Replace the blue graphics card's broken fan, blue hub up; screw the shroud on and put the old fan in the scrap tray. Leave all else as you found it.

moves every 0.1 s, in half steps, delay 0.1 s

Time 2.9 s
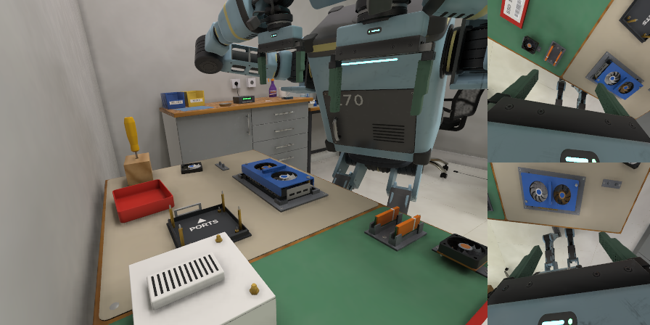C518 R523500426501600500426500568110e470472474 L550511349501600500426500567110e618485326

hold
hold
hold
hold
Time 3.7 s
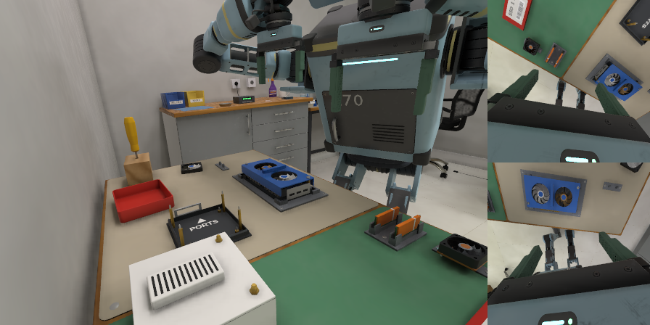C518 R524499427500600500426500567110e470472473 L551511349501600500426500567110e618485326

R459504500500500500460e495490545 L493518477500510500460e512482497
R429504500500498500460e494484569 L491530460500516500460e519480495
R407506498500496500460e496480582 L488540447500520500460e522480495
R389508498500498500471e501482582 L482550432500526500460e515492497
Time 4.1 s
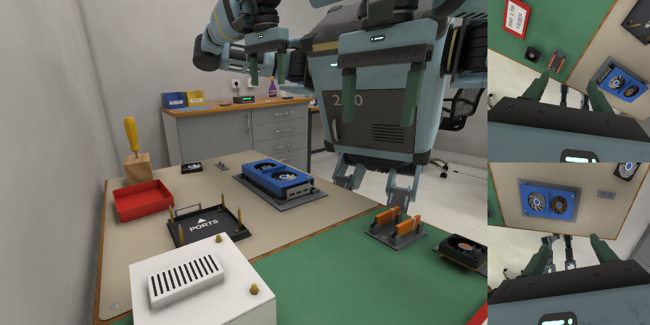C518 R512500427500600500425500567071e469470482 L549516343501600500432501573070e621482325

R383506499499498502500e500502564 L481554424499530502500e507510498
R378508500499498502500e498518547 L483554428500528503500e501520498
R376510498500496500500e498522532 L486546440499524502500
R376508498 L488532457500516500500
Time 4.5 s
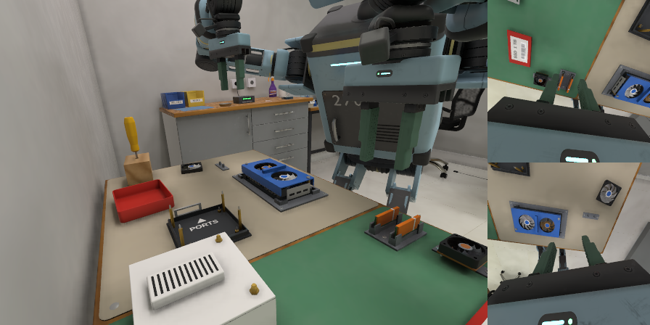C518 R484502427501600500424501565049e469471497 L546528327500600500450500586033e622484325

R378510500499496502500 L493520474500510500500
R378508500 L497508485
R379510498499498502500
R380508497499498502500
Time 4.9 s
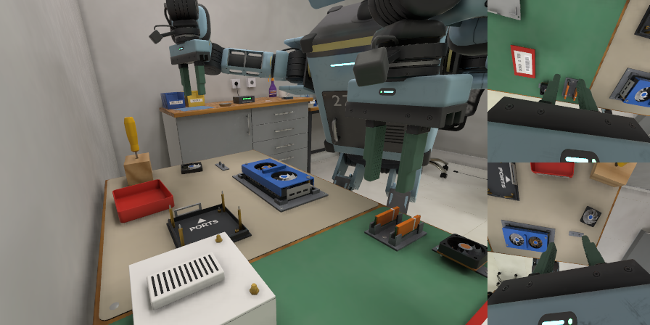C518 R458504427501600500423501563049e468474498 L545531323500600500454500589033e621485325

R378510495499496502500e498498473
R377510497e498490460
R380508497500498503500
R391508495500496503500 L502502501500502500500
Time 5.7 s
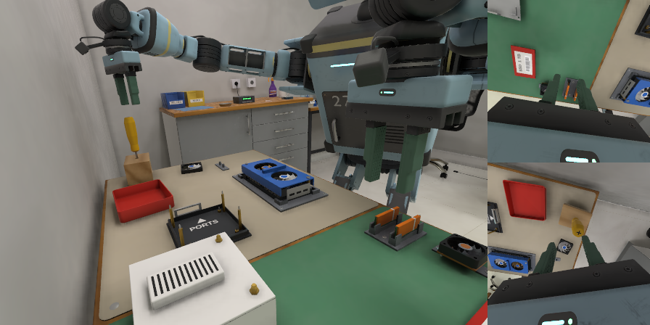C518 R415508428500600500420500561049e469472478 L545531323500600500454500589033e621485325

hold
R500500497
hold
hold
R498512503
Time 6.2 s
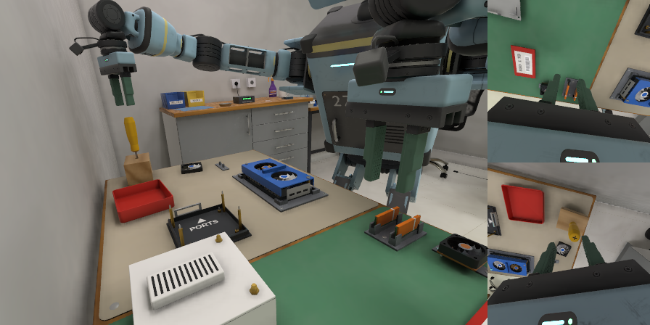C518 R414508427500600500420500561049e469472477 L545531323500600500454500589033e621485325

R494528513
R492552517498502499500
R493572515
R495582509500502500500e494534526
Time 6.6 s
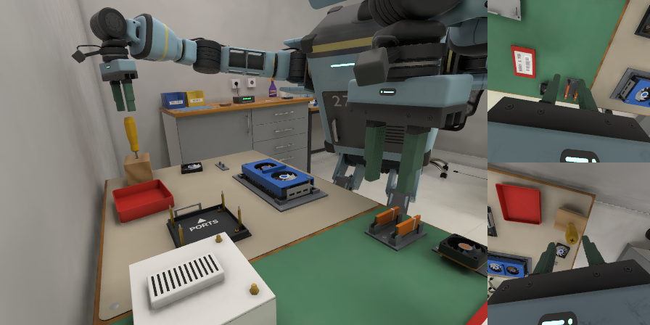C518 R413516430500600500421500561049e468477481 L545531323500600500454500589033e621485325

R498582503e496530518
R498568499
R500552500
R500528500
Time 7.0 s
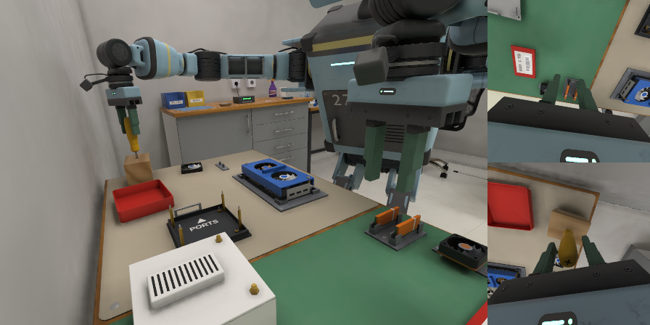C518 R412532431500600500421500562049e467483484 L545531323500600500454500589033e621485325

hold
hold
hold
R500498500500500500460
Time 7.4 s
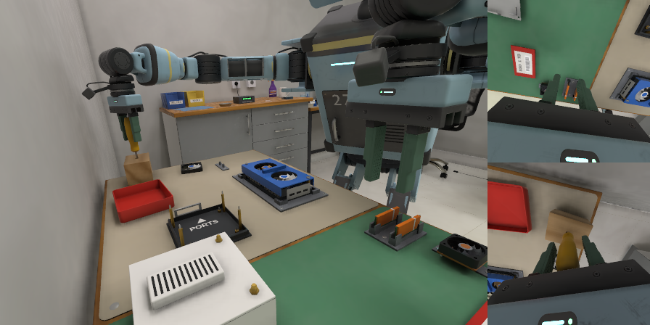C518 R412534431500600500421500561049e467484484 L545531323500600500454500589033e621485325

R500500500500500500460
R500500500500500500460
R500500500500500500464
hold
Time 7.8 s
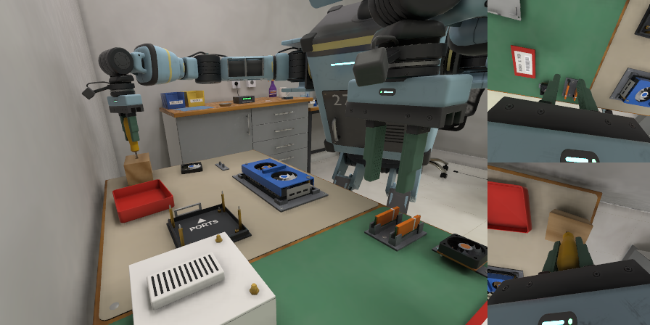C518 R412534431500600500421500561027e467484484 L545531323500600500454500589033e621485325

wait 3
R500480500
R500460500
R500434500
R503418500
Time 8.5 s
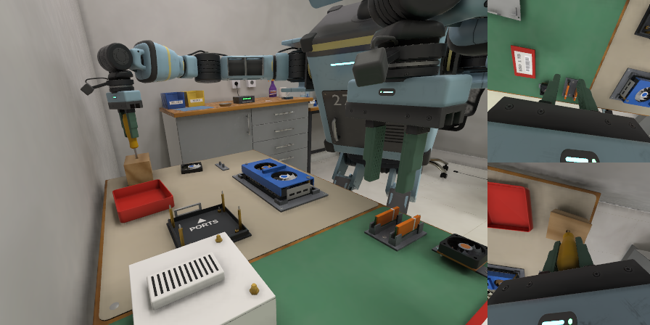C518 R412528431500600500421500562027e467481483 L545531323500600500454500589033e621485325

R503410500
R507412498
R536428487500498500500e505464504
R568450475
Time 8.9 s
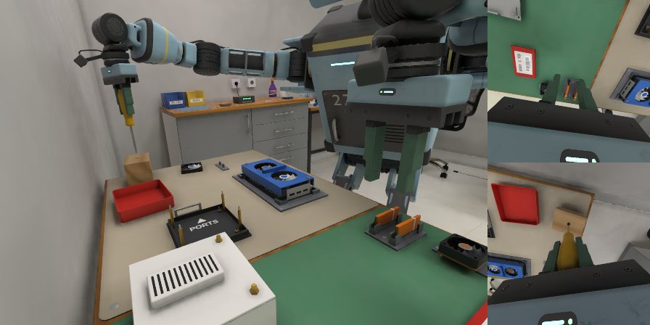C518 R414510430500600499421500562027e469472481 L545531323500600500454500589033e621485325

R595476468501498498500
R608490461
R615502458501498498500
R619502457e499502507
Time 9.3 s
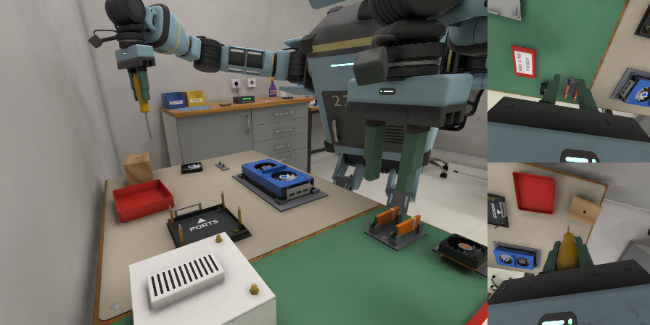C518 R434505422499600500420500560026e468473487 L545530323500600500454500589033e621485325

R618502458501498498500e501496496
R617500455500496497500e501498486
R617504455e501500476
R617502455500498500500e503496467
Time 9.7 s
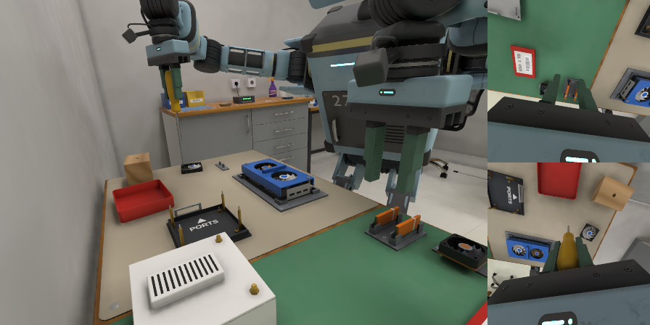C518 R458505413500600500419500559026e468472484 L545530323500600500454500589033e621485325

R619502457500498500500e508480458
R619500457e512468456
R616500457501498498500e515472446
R616502457501496498500
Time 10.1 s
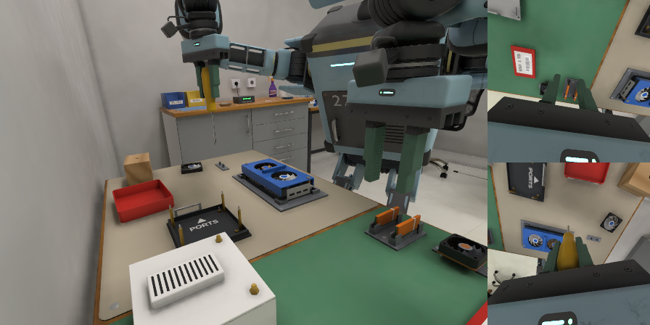C518 R480505404499600500418500558026e470469478 L545531323500600500454500589033e621485325

R616502457
R613500457498498499500
R616500457500498500500
R616500457500496500500e539480421
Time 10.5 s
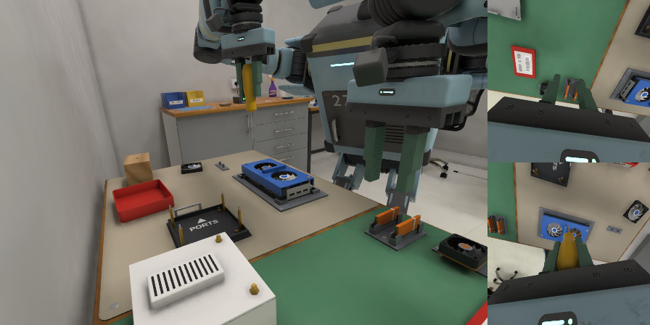C518 R508505394500600500417500556026e476465458 L545531323500600500454500589033e621485325

R615506458e545478424
R606518459
R574548472
R538574484
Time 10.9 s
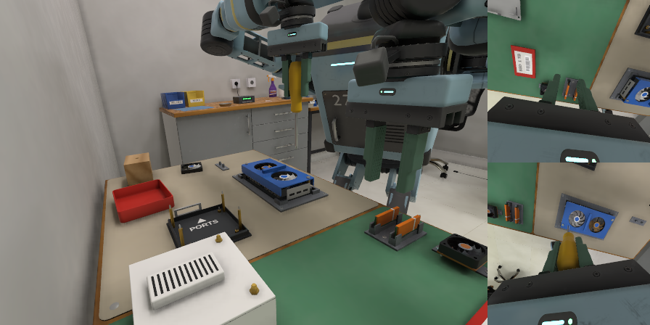C518 R531508385499600500416500555026e485463443 L545531323500600500454500589033e621485325

R512572494
R503548500
R500522500500498500500
hold
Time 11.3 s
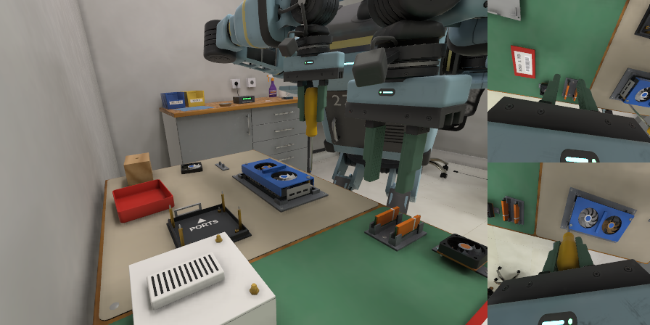C518 R534521384500600500416500555026e485469441 L545531323500600500454500589033e621485325

hold
hold
R495504509
R495506516499500502500
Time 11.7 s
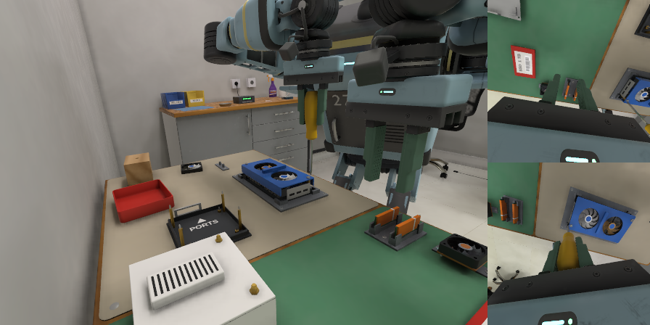C518 R534522384500600500416500554026e484470442 L545531323500600500454500589033e621485325

R496508512
R499510504
R500514500
R500514500500496500500
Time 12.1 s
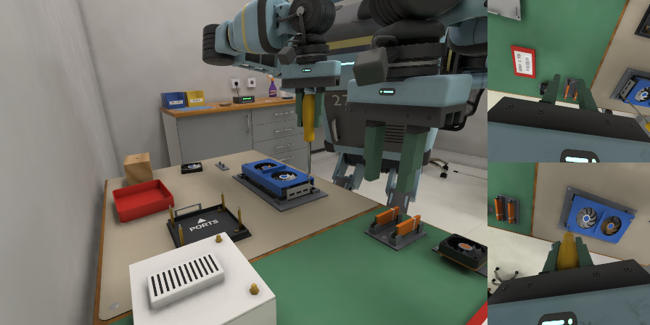C518 R534524386499600500416500554027e483471443 L545531323500600500454500589033e621485325

R500510500500476500500
R500508500500452500500e498502499
R498508499500420500500e500504500
R498508499500396500500
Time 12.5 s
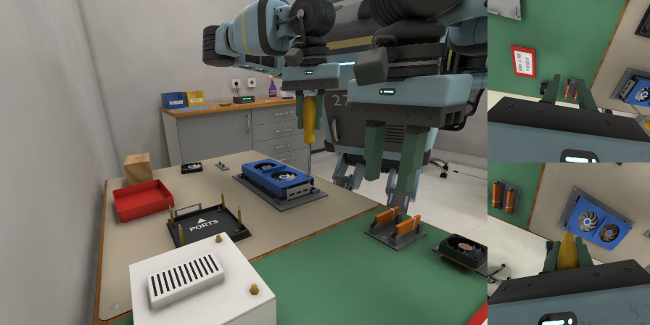C518 R534524386499600499403500523026e483471443 L545531323500600500454500589033e621485325

R500508500500386500500
R500508500500384500500
R500508500500386500500e498514499
R498508499500386500500e497512500
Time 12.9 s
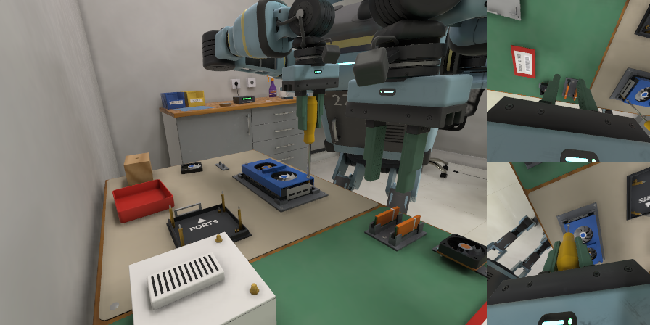C518 R534524386500600499417500444026e483475443 L545531323500600500454500589033e621485325

R498508499500384500500e497514500
R498508499500384500500e498516499
R500508500499384502500e500514497
R499508502499384502500e498514499
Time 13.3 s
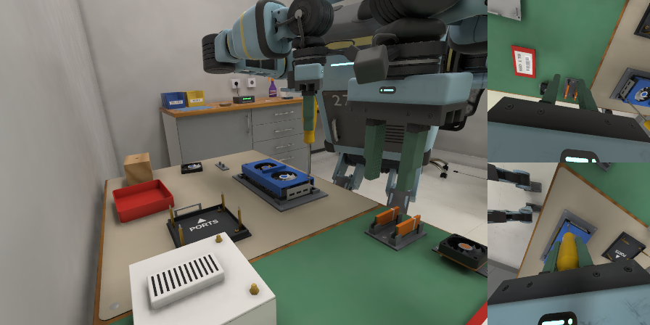C518 R534524386501600500486500401026e483477442 L545531323500600500454500589033e621485325

R497508500499384502500e497514500
R498508499500386500500e501508498
R498508499500386500500
R498508499499384502500
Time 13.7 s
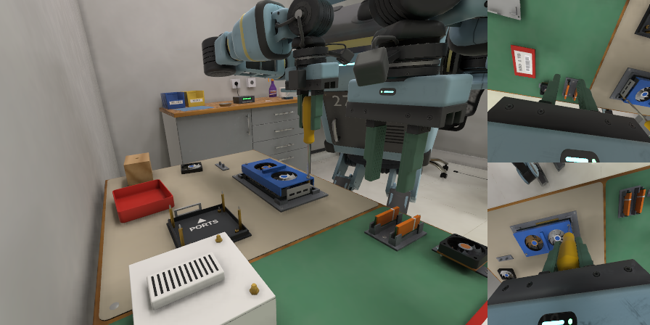C518 R534524386501600500565500424026e483478442 L545530323500600500454500589033e621484325

R498508499499384502500
R498508499499384502500e498512499
R498508499498386499500e499504502
R498508499498390499500
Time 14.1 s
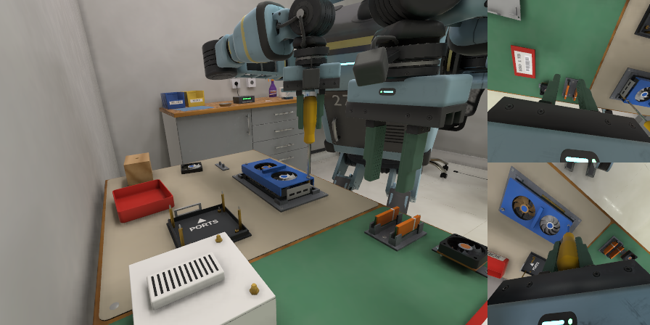C518 R534524386500600501600500497026e483480441 L545531323500600500454500589033e621485325

R498508499498406499500
R498508499498430499500
R498508499500462500500
R498508499499486502500
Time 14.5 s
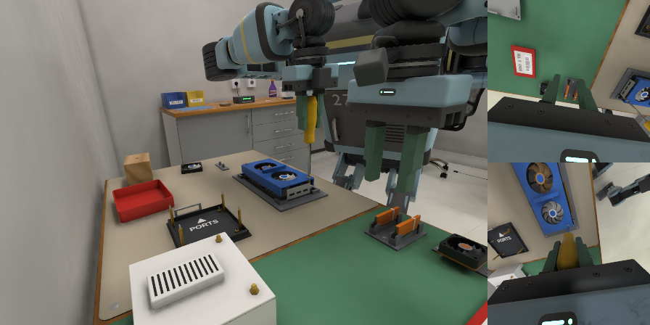C518 R534524386500600501589499545026e483481441 L545531323500600500454500589033e621485325

hold
hold
R500498497500506500500
R500492497500516500500
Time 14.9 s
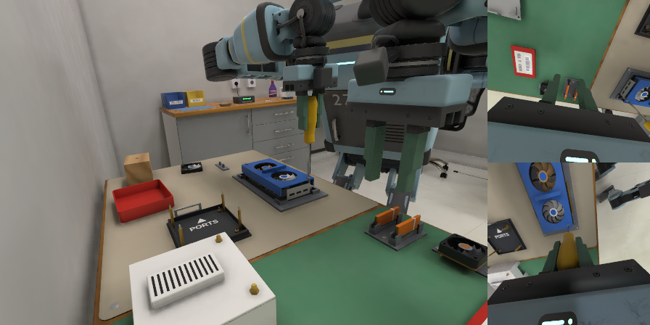C518 R534524386500600501589499546026e483481441 L545531323500600500454500589033e621485325

R500490500500534500500
R500494503499554502500
R499498502500582500500e496490505
R500500500500604500500
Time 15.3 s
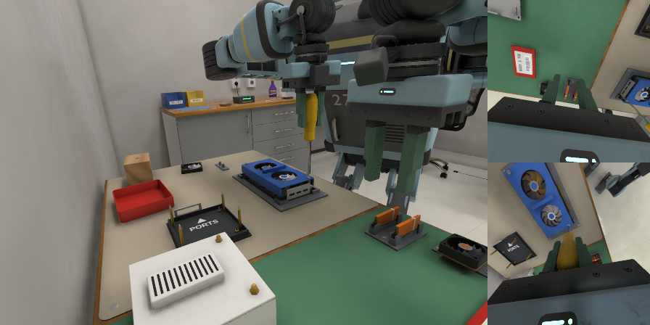C518 R534523386500600501600500508026e483480441 L545530323500600500454500589033e621485325

R500498500500614500500
R501496498500616500500e499486504
R500500500500616500500
R500500500502618501500 L500502500
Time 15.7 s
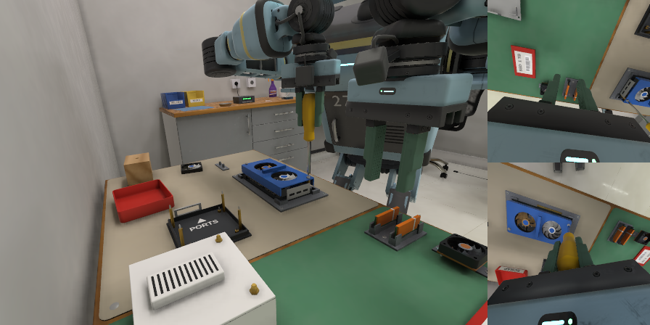C518 R534522386501600500572499431026e483478442 L545530323500600500454500589033e621485325

R500502500500616500500e502486501
R501500498500616500500
R500500500500616500500
R500500500500618500500
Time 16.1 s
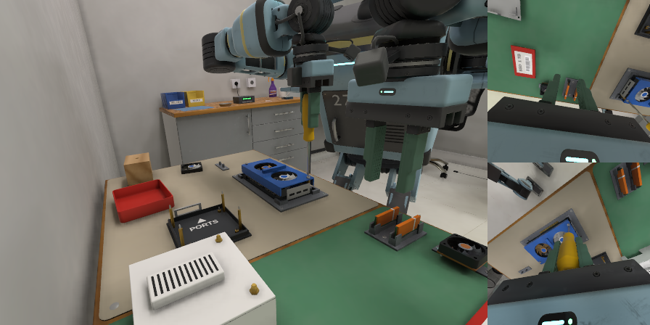C518 R534523386501600500495500400026e483475442 L545531323500600500454500589033e621485325

R500498500500618500500e499486504
R500500500500616500500
R500500500500616500500e500480503
R498500499500616500500
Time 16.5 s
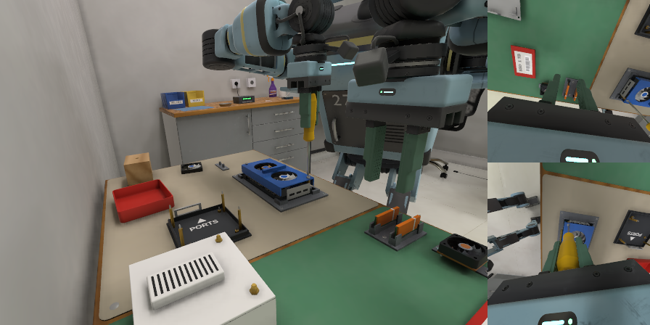C518 R534523386500600499421499439026e483472443 L545531323500600500454500589033e621485325

R498498499500616500500
R500498500500618500500
R500500500500616500500e504480501
R500500500500616500500
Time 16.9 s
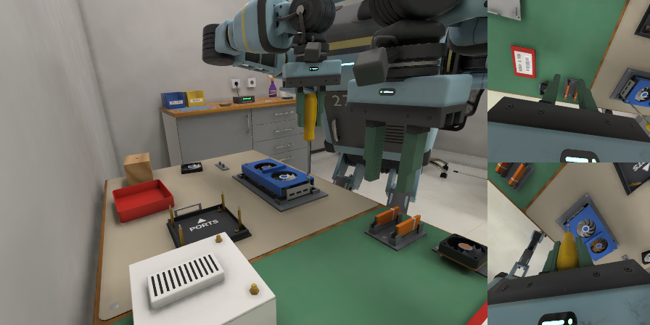C518 R534523386499600499400499510026e483470443 L545531323500600500454500589033e621485325

R500500500500616500500
R500502500500612500500e502482504
R500500500500594500500
R500500500498570499500
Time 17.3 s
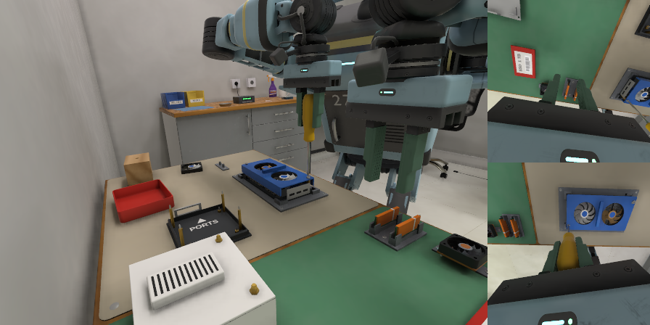C518 R534523386499600500440499580026e484466443 L545531323500600500454500589033e621485325

R500508500498538499500
R499512502500508500500
R500510500500476500500
R500506500500448500500
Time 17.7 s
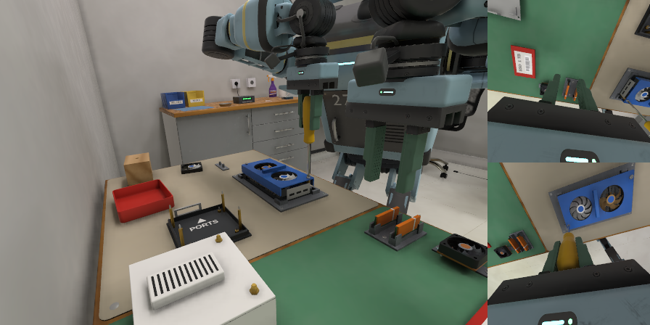C518 R534524386499600500454500589026e484466444 L545531323500600500454500589033e621485325

R498506499500418500500e500510497
R498506499500392500500
R500506500500382500500
R500506500500380500500e496518499
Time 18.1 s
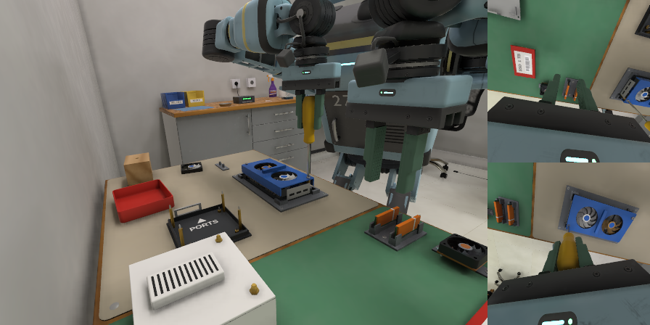C518 R534524386499600499412500547026e484468443 L545531323500600500454500589033e621485325

R500506500500378500500
R500506500500378500500
R500504500500380500500e496516499
R500504500500380500500
